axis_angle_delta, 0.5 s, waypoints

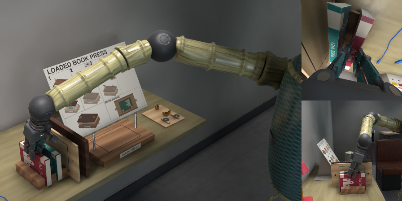R 1040 -72 121, 27 -26 -93, 70 72 0, 18. Camera 629 1368 1139, -1 -87 -49, -100 -1 3

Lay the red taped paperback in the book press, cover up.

position: -1.3 -0.4 8.7; rotation: 0.14 -0.86 -0.48 11.7; gripper: 0.0
